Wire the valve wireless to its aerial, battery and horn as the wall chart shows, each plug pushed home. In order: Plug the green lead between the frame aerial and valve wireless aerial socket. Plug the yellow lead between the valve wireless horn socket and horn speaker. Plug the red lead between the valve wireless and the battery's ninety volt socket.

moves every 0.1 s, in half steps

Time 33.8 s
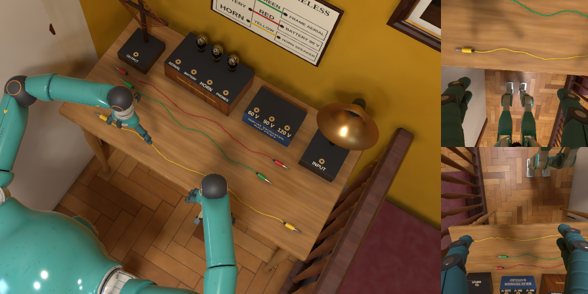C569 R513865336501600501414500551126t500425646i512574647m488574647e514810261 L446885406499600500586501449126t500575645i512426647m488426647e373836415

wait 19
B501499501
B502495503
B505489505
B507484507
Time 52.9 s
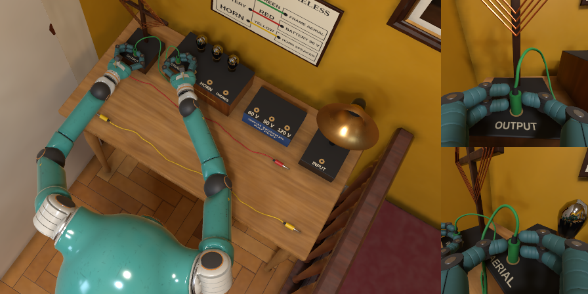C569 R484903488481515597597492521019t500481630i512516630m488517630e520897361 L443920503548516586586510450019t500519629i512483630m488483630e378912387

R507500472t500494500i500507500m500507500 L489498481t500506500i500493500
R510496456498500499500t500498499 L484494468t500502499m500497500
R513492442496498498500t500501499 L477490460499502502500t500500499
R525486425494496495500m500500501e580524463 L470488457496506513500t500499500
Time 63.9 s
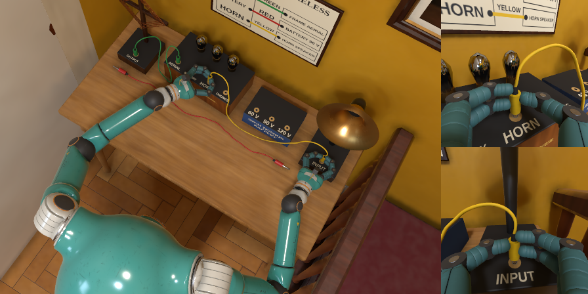C569 R617914396559516580581496441007t500486629i512509630m488512631e567924279 L515903466586514550549507413008t500514630i512491631m488489631e404908396

R502532501 L501536503
R504530502 L501534503
R501522503 L501526503
R501518503 L501522503
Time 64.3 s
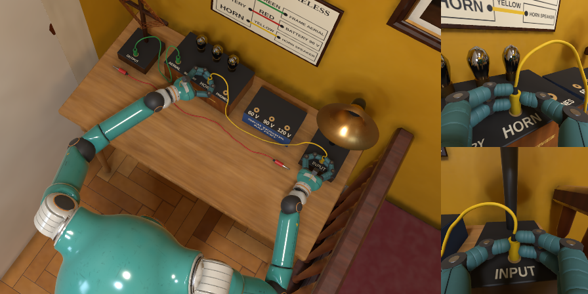C569 R617916396559516580581496441007t500486629i512509630m488512631e566925279 L515906466586514550549507413008t500514630i512491631m488489631e404908395

R501520503 L501524503
R501522503 L501528503
R502524501 L501530503
R502528501 L501532503
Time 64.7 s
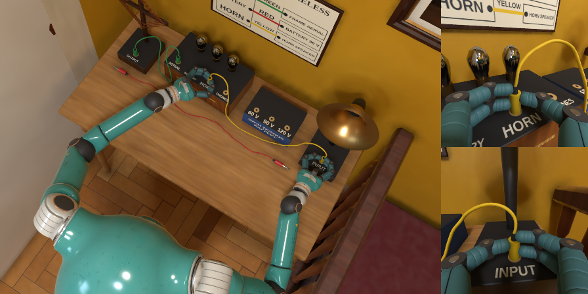C569 R617917396559515580581496441007t500486629i512509630m488512631e565925279 L515907466586513550549507413008t500514630i512491631m488489631e404908395

L501534503
R501530503 L501536503
hold
hold
R503516504 L501518503
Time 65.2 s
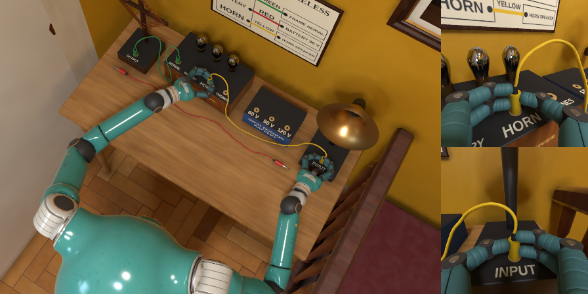C569 R617917396559514580581495441007t500486629i512509630m488512631e565926279 L515907466586513550549507413008t500514630i512491631m488489631e404908395

R501502503 L501502503
R501500503 L501500503
R501500503
hold
hold
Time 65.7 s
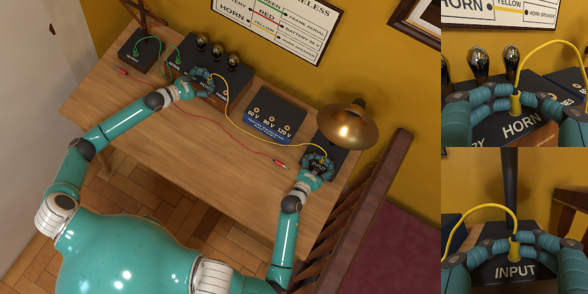C569 R617917396559516579581496441007t500486629i512509630m488512631e566925279 L515906466586515550549507413008t500514630i512491631m488489631e404908395

hold
Rt500509494i500493496m500492495 L499500502t500491494i500507496m500508495
R500500500t500501498i500502499m500499498 L497500501t500498498i500499498m500500498
Rt500493501i500511500m500508499 Lt500507499i500489500m500492499
R498500499t500489502i500513500m500511500 L498500499t500509500i500486500m500489500
R492498489t500489502i500513500m500511500 L491500496t500510501i500487501m500489500
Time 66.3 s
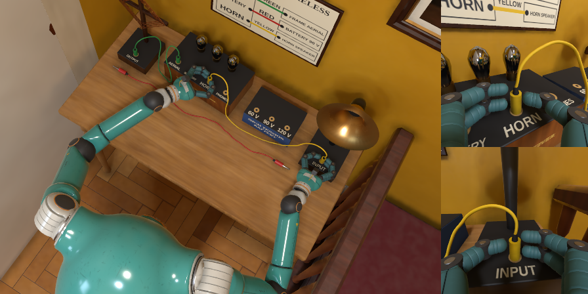C569 R616916396559516579581496441023t500479630i512519630m488519631e566925279 L514906466585515550549506413023t500521629i512481630m488481630e404909395

R484496477t500494500i500507500m500506500 L485498490t500506501i500493501m500493501
R475492464502500501500 L476496486t500502500i500498500m500497500
R470486452504500500500t500500499e482504454 L467496482
R471462450512500497500e479506452 L458492477500502504500t500499500
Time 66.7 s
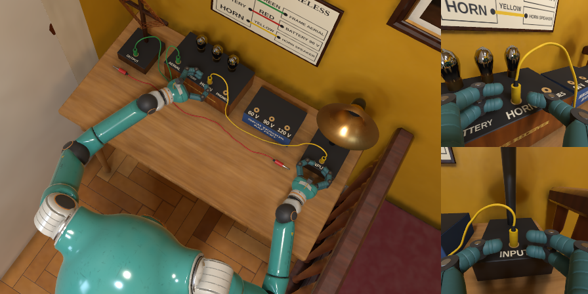C569 R611913387559514580581497441031t500475630i512523630m488523630e563926271 L508905463585515550549506413031t500525629i512477631m488477631e399911393

R473436458520500496500e477506465 L449488473500504509500
R463420498520494494500t500501500e495502496 L440488473500506518500
R451418541516484490500 L437490474501510525500
R440438573506478487500 L439498479500510531500
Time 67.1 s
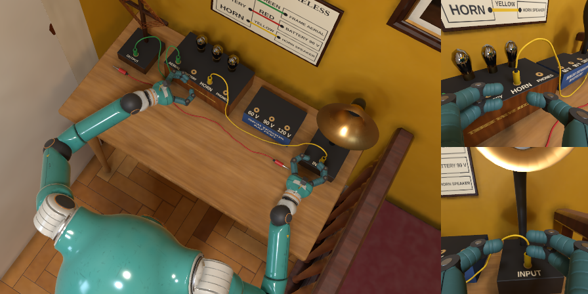C569 R603898388554501584584501446030t500476630i512523630m488523630e562926270 L496903457585526546544513411031t500524630i512477631m488477631e384907394

R432460589495476487500 L443498484501510534500
R426474593490476484500e544470570 L445502485500512536500
R421482591488474483500e547462567 L447506486499512535500
R418486587484470483500 L448506488500512533500
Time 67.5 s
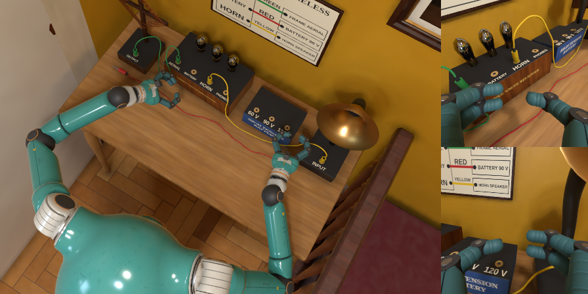C569 R584890410535501594593486465030t500476630i512523630m488523630e571920285 L482904453578550539531524408031t500524630i512477631m488477631e373894397

R414492585478468481500 L445508489500512533500
R410494581476466477500 L446508492500512533500
R409498574474462476500e547418572 L445512494500512533500
R418502558469462476500e549400564 L444512495500514533500
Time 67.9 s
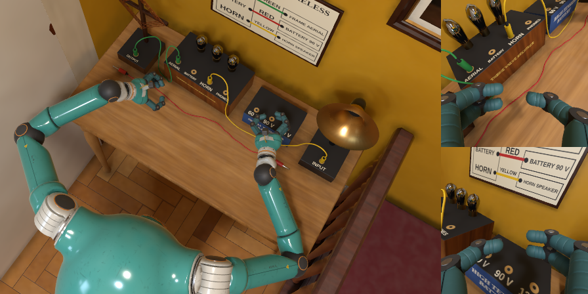C569 R563889428511515598594465495030t500476630i512523630m488523630e581906302 L469907451566568532515530406031t500524630i512477631m488477631e367884399

R431504542465464476500 L444512497500514533500
R447504517460468476500 L444512502500514533500
R464506492457472475500 L445514504498514532500
R475508468454474476500 L443512508498514532500
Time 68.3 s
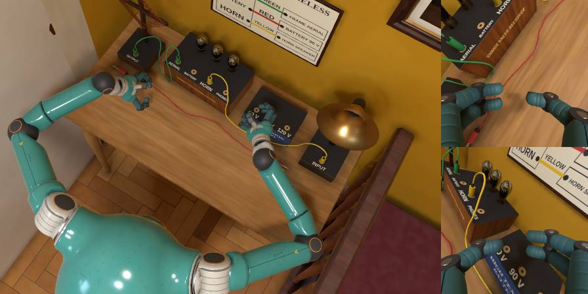C569 R552891429496543590583451527030t500476630i512524630m488523630e589884312 L456910452550583525497531405031t500524630i512477631m488477631e364877399

R485514453453476477500 L441516512498514532500
R492522443451478477500 L443516517498516532500
R499528437451480478500 L445516522498516532500
R509534435450482480500 L446518529498516532500e514478511
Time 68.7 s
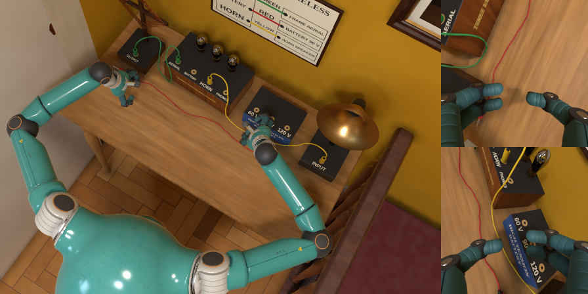C569 R551897416494573568567453557030t500476630i512524630m488523630e591869312 L443914456531593518478526406031t500524630i512477631m488477631e365872401

R518542435449484482500 L449520533496516531500
R529546441446488483500 L451520536496516531500
R538550445446490483500 L456522541496516531500
R549556453445492485500 L461522543494516530500
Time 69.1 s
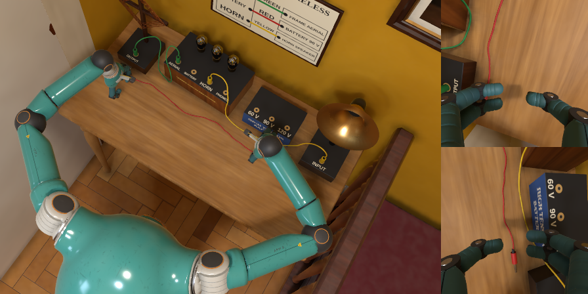C569 R559908402501594534556472578030t500476630i512524630m488523630e591865315 L432918464511599512462515409031t500524630i512477631m488477631e372869404

R557558461447496486500 L466522543494516530500
R556556472452498488500 L470520539496514527500
R554552480459498489500 L475518534498512523500
R544540488468498489500 L481512526498510519500
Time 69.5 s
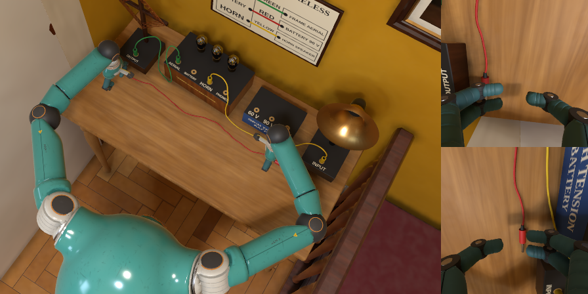C569 R570919396508600503553493585030t500476630i512524630m488523630e588867323 L425922471494600508451504413031t500524630i512477631m488477631e383868408

R530528492478498491500 L487508518498506513500
R517514497 L493504510501502507500
R505504498e499496502
Re501494498
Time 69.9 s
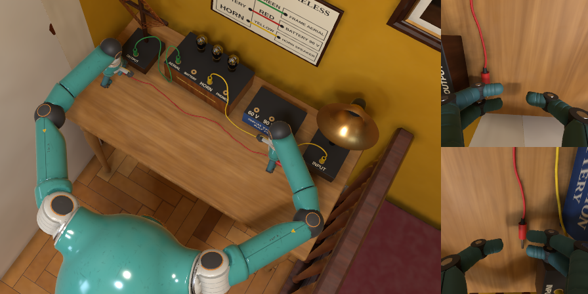C569 R574923395512599493552500586030t500476630i512524630m488523630e586868326 L423923474488599507449500414031t500524630i512477631m488477631e386868409

L501502498500500500500
R500502500498500499500
L500500500
L497500505497500501500t500508500i500491500m500492500
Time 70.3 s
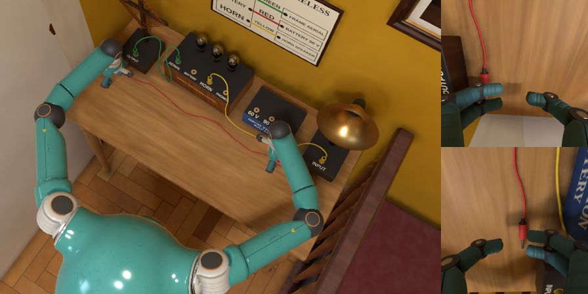C569 R574923395512599492552500586030t500476630i512524630m488523630e586867327 L423923474488599507449500414031t500524630i512477631m488476631e386868409

L497504512494502504500t500512506i500483511m500483511
L498512513491502505500t500519514i500476516m500476516
L500520509490502506500t500526515i500473514m500473514
L499526502493502505500t500527509i500477506m500478506
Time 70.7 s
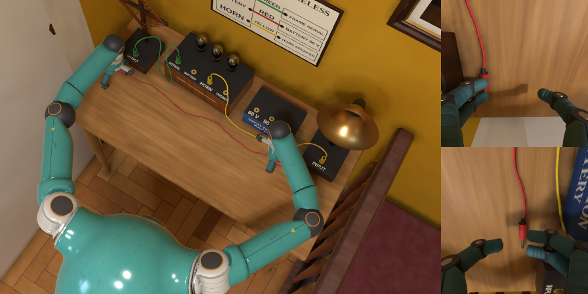C569 R574923395512599492552500586030t500476630i512524630m488523630e586867327 L423927476484599501448492415083t500548644i512449646m488449646e394868410

L498530499t500530503i500473501m500474501
L494526495t500522500i500481500m500481500
L489516486t500513500i500487500m500487500
L484512477t500505500i500496501m500496500
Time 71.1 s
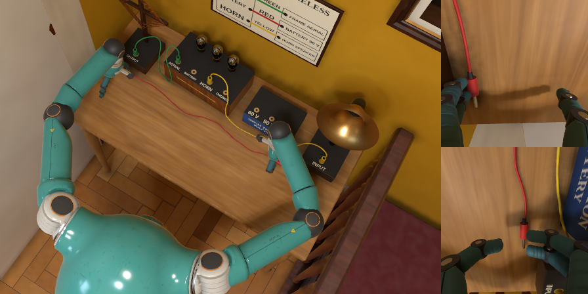C569 R574923395512599492552500586030t500476630i512524630m488523630e586867327 L422930474485599501447493415126t500574646i512421644m488423645e393870410

L479510470i500502502
L476508466i500506503m500504502
L477508465i500509504m500505502
L482502473i500511505m500505502
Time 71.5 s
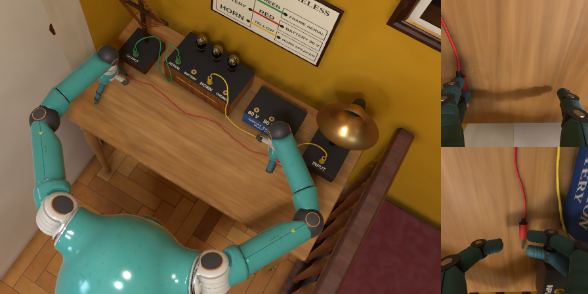C569 R574923395512599492552500586030t500476630i512524630m488523630e586867327 L418930467485599502447494415126t500575646i512419644m488425646e382871407

L491488487i500512505m500503501
L495484496i500512505m500501500
L500488500i500505502m500499500
Li500499499
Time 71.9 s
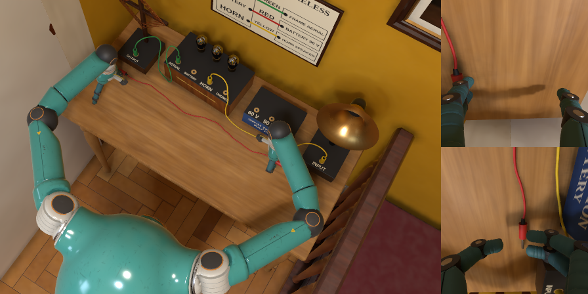C569 R574923395512599492552500586030t500476630i512524630m488523630e586867327 L417927466484599500447492415126t500575646i512430649m488426647e380870407

Li500496498
hold
hold
L503490504
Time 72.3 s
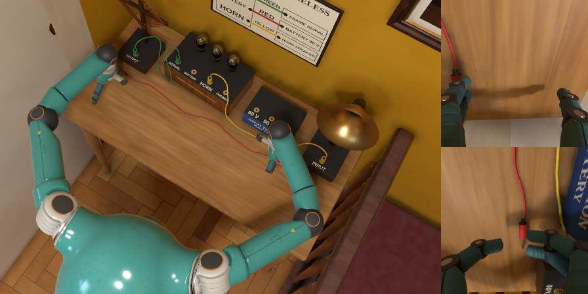C569 R574923395512599492552500586030t500476630i512524630m488523630e586867327 L417927466484599500447492415126t500575646i512427647m488426647e381870407

L506482510
L513484520
L517494528499500502500
L521508535
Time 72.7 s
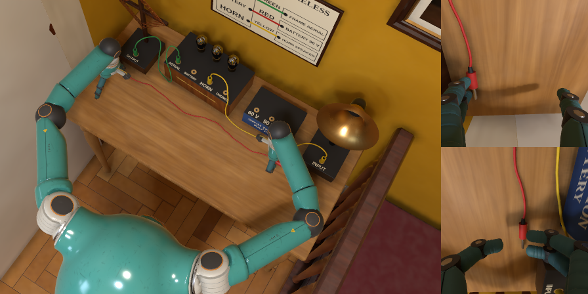C569 R574923395512599492552500586030t500476630i512524630m488523630e586867327 L419924470484599500448491415126t500575646i512426647m488426647e387869409

L522522533
L513528520
L502528505
L493520492
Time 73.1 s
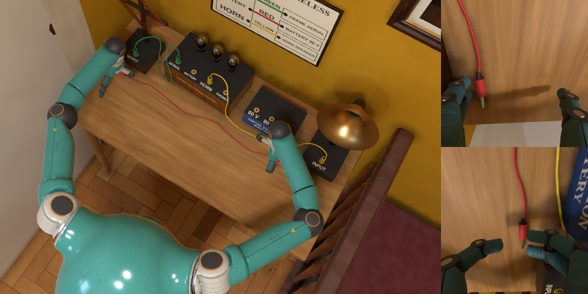C569 R574923395512599492552500586030t500476630i512524630m488523630e586867327 L422931475483599499448491415126t500575646i512426647m488426647e395870410

L490510484e467502495
L484504477
L483502472
L481498471500500500500
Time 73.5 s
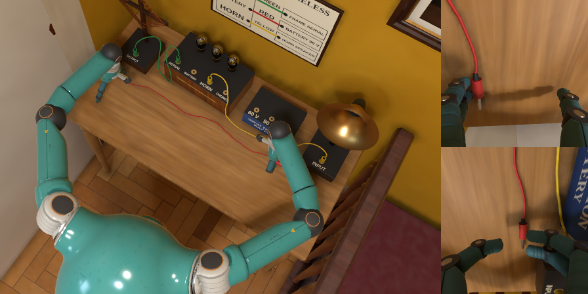C569 R574923395512599492552500586030t500476630i512524630m488523630e586867327 L419931469483599500447491415126t500575646i512426647m488426647e387871409

L484496474
L490486484
L496476494
L500482500
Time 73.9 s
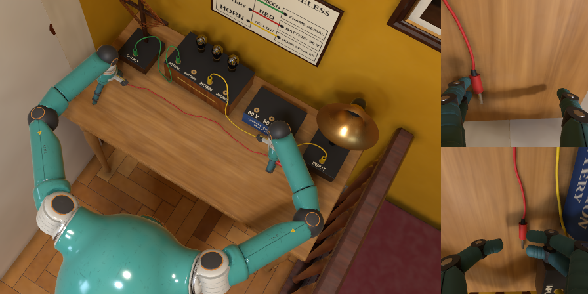C569 R574923395512599492552500586030t500476630i512524630m488523630e586867327 L417928466483599500447491415126t500575646i512426647m488426647e381870407

hold
hold
hold
R502502505 L505500507t500496500i500504500m500504500
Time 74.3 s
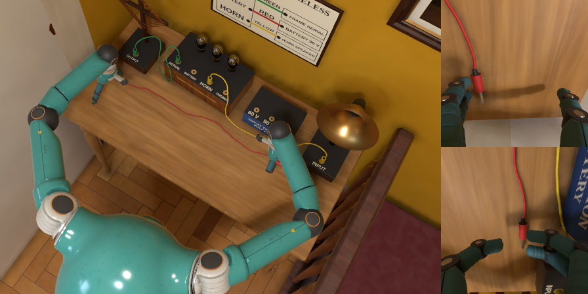C569 R574923395512599492552500586030t500476630i512524630m488523630e586867327 L417928466483599500447491415126t500575646i512426647m488426647e381870407

R505506509 L512500512t500488500i500512500m500512500
R506508510 L515502516500498500500
R505508509502502501500 L515504516503498499500t500490499i500511499m500510499
R503508508 L513502515t500493499i500511499m500510499
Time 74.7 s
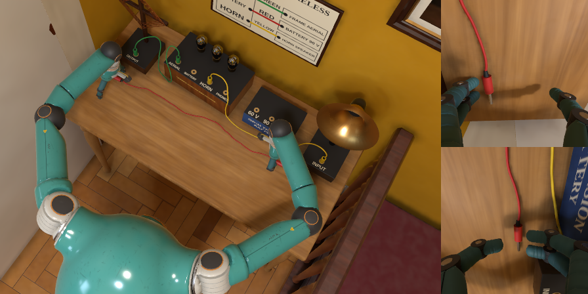C569 R575925397512599493552500585030t500476630i512524630m488523630e585868328 L420928470483599500448492415108t500563646i512439647m488438647e386870409

R504510506 L513502515t500494500i500511500m500511500
R505512504 L513502515503498499500t500494500i500512500m500512500
R503512504 L513502515t500494500i500513497m500512499
R501512503500502500500 L512502517504496497500t500493500i500512494m500512496
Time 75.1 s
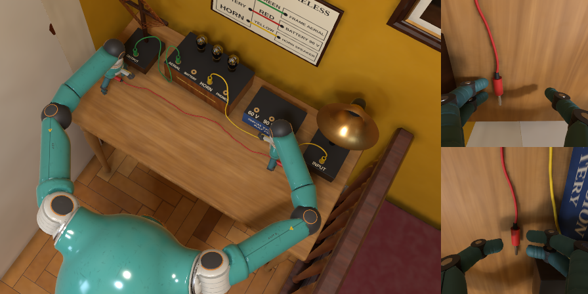C569 R576927398512599493553500585030t500476630i512524630m488523630e584869329 L423928474484599502449493414083t500555646i512455645m488454646e391870410

R501512503 L513504515504496497500t500492500i500513488m500512490
R500512500 L513504515505496498500t500491500i500512487m500513485
R500512500 L513506515505496498500t500491496i500511490m500511488
R500512500 L510510511504496495500t500491492i500510495m500510493
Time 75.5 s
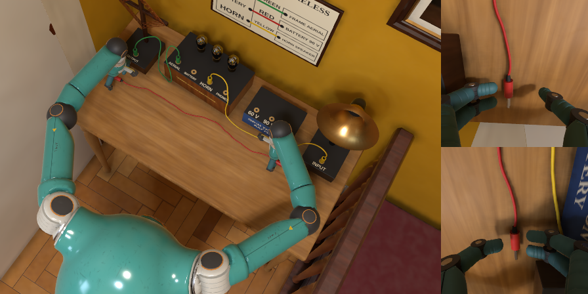C569 R576930398512599493553500585030t500476630i512524630m488523630e584871329 L425930477486599505452497412057t500544644i512470632m488469632e395870410

R500512500 L509514509504496495500t500491489i500508498m500509498
R500514500 L505518507t500488487m500505499
R500514500 L505520504503498499500t500489491m500504500
R500512500 L502520501t500491495
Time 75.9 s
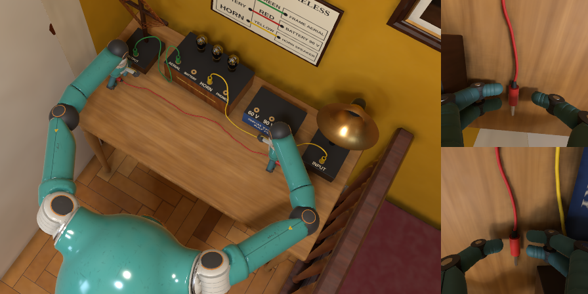C569 R576933398511599493553500585030t500476630i512524630m488523630e584872329 L427934478488599507454500411037t500530630i512477631m488476631e396872410

R500512500 L500520500t500494498
R500510500 L499516502t500498501
R500508500 L499512502t500496500
R500506500 L500508500
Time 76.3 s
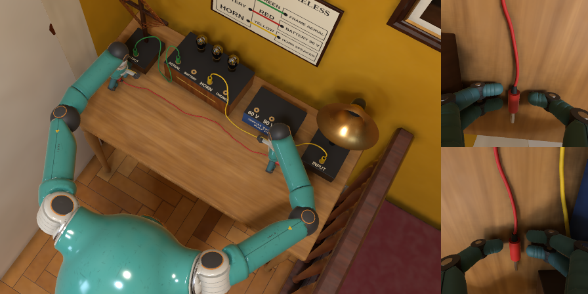C569 R576935398512599493553500585030t500476630i512524630m488523630e584873329 L426937478488599507454500411032t500526630i512477631m488477631e397874410

L501506498
hold
Ri500499501 L500502500
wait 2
R500502500t500504500i500496500m500496500 Lt500497500i500504501m500505500
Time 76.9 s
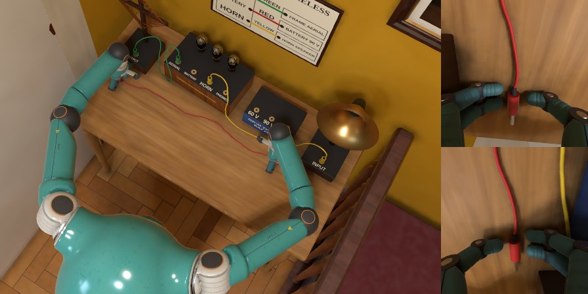C569 R576935398512599493553500585030t500476630i512523631m488523630e584873329 L427937478488599507454500411030t500524630i512477630m488477631e397874410

Rt500505500i500495500m500495500 Lt500496500
Ri500495500 Li500505501m500506500
Rt500503500i500495500m500495500 Lt500497500i500505501m500506500
Rt500502500i500496500m500495500 Lt500497500i500505500m500505500
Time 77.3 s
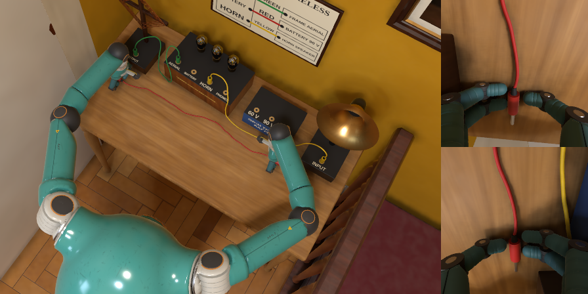C569 R576935398512599493553500585019t500481630i512517630m488518630e584873329 L427937478488599507454500411020t500520630i512483631m488484631e397874410

Rt500502500i500496501 Lt500497500i500505500m500506500
Rt500503500i500496501m500495501 Lt500496500i500505500m500506500
Rt500504500i500496501m500495501 Lt500496499i500505500m500506499
Rt500504499i500495500m500495500 Lt500501499i500505500m500500499
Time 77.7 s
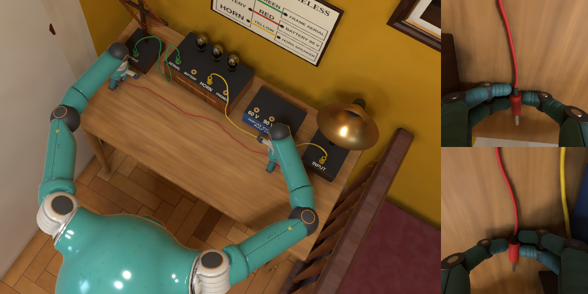C569 R576935398511599493553500585012t500484630i512512630m488513632e584873329 L426937478488599507454500411012t500517630i512488630m488488631e397874410

Rt500499499i500495500m500500499 Li500505500
Ri500495500 Li500505500
Rt500502498i500499499m500497498 Li500504501
Rt500507497i500497498m500493497 Lt500496499i500500499m500502499
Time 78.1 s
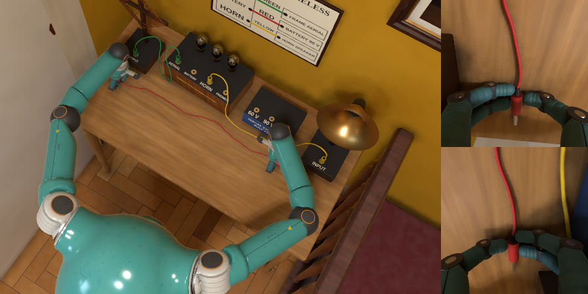C569 R576935398511599493553500585011t500483629i512509630m488512630e584873329 L427937478488599507454500411012t500519629i512493631m488488630e397874410

Rt500511495i500495496m500490496 Lt500492497i500502498m500505498
Rt500511494i500494496 Lt500488495i500505496m500508496
Rm500491496 Li500507496
Rt500510495i500493497 Lt500490495i500508496m500508496
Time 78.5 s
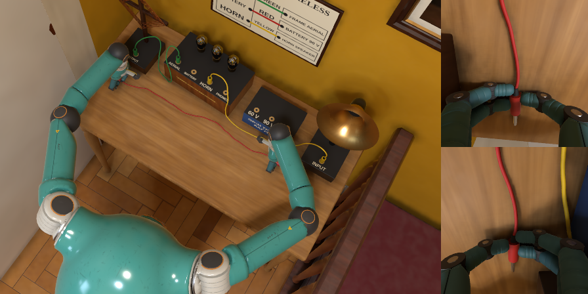C569 R576935398512599493553500585008t500485629i512509630m488511630e584873329 L427938478488599507454500411008t500515629i512492630m488489630e397874410

Lm500509496
Lt500490495
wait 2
R500488500 L500488500
R500474500502500501500 L502472501
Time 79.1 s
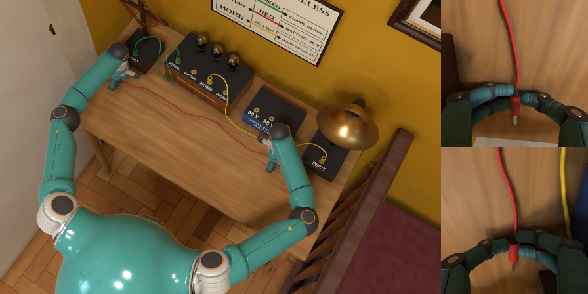C569 R576935398512599493553500585008t500485629i512509630m488511631e584873329 L427937478488599507454500411008t500515629i512492630m488489630e397874410

R498458499504500500500 L505456498503496495500
R495446497508502502500 L513446495506492487500
R484434501518508504500e518466473 L528442489510486478500e453480497
R474430508530512508500 L543442485512480470500
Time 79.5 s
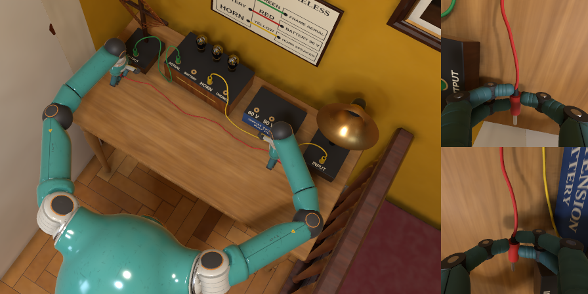C569 R574923398510600501556494583008t500485629i512509630m488511631e586868325 L430925477497599511460509409008t500515629i512492630m488489630e390870409

R472434522539514512500 L556444485514476462500
R475444534542516514500 L569448487514474458500
R481452549543518516500 L575452487515474456500
R487456558545518517500 L575456487515474454500
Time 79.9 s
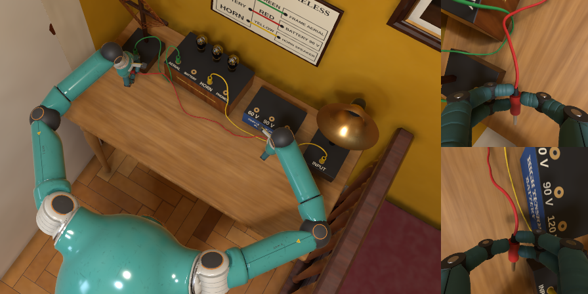C569 R569911405503596527565478573008t500485629i512509630m488511631e590865318 L444915475520595522480526405008t500515629i512492630m488489630e381871407

R491462560545516517500 L574458489514476453500
R490464562545516517500 L577458488512476452500
R491466560544518519500 L575460487510476452500e488522492
R493470556545518522500 L573460486508478451500
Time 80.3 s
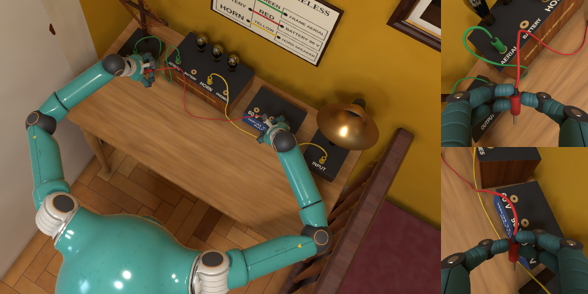C569 R566901421496579561579465551008t500485629i512509630m488511631e591868315 L463904472548578540514538409008t500515629i512492630m488489630e378876405

R496474554545516522500 L570460487508478451500
R499480553542518523500 L570464489508478451500
R502486552541518524500 L568468493506480450500
R502494546541518526500 L568474497505482449500
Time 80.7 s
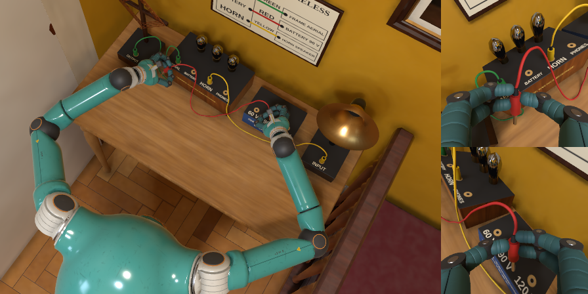C569 R566895432493558581589467531008t500485629i512509630m488511631e590876313 L478896471564557552539534415008t500515629i512492630m488489630e380885403

R508504533540516528500 L565484507503482448500
R512512521539514530500 L562494514502482450500
R516518503533514527500e480576473 L557506521502482454500
R518518491529512523500 L548512525501484461500
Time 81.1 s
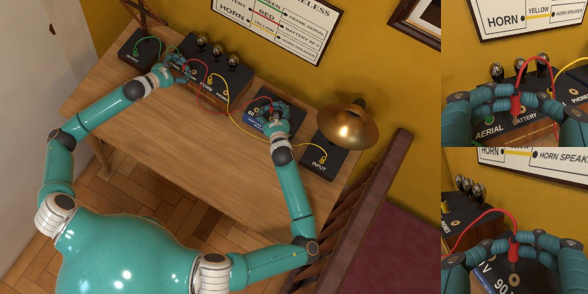C569 R568897438494528596598484511008t500485629i512509630m488511631e587892309 L494892474572526564562514423008t500515629i512492630m488489630e391901399

R513514486524508518500 L536514522501488471500
R511510487516504512500 L525512517501492480500
R506504492508502506500 L514508509501494489500
hold
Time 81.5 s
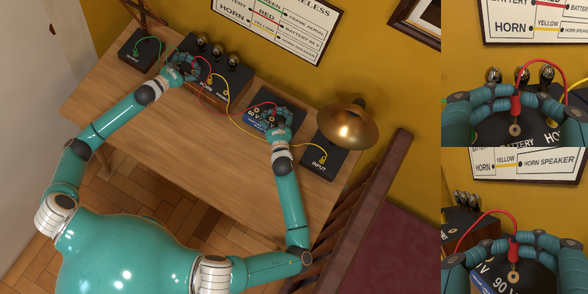C569 R571898435495515599600493506008t500485629i512509630m488511631e583901304 L500894477571514569569504428008t500515629i512492630m488489630e401909395

hold
hold
R500502500
R500506500 L499506502
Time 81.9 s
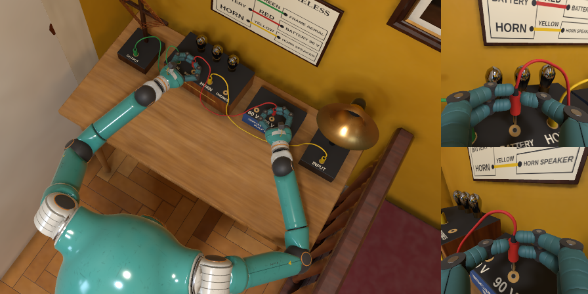C569 R571899435495515599600493506008t500485629i512509630m488511631e583901304 L500894477571514569569504428008t500515629i512492630m488489630e401909395

R502512501 L499512502
R502516501 L500516500
R500520500 L500520500
R500524500 L500526500
